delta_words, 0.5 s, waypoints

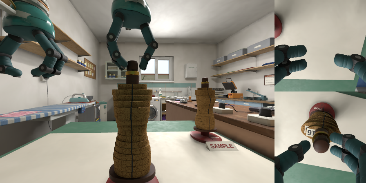R -10 -66 223, 2 100 0, -96 2 -29, 30, tips 0 -24 146, 12 23 147, -12 23 147. L -236 -31 213, -1 100 -1, -100 -1 -2, 38, tips 0 28 129, 12 -27 131, -12 -27 131. Base. Head -1 0. Camera 233, 0 0 100, 100 0 0

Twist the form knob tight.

R left 2 away 1 tipnear 1 ccw 64 open 1t500500500i500501500m500500500 L right 0 open 1t500500500i500500500m500500500 B499500500 E500500
